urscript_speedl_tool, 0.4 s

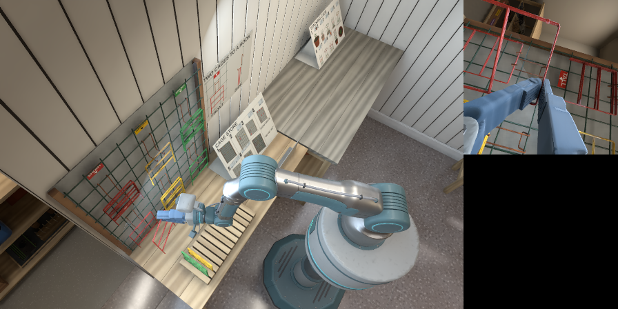R -255 1144 381, -100 7 2, -7 -100 2, 2. Base. Camera 1467, 2 87 50, 100 -2 0

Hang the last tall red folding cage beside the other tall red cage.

speedl(in_tool([0.015, -0.092, 0.050, -0.04, -0.63, 0.05]), a=5)
rq_move(255)
set_base([0.000, 0.000, 0.000])
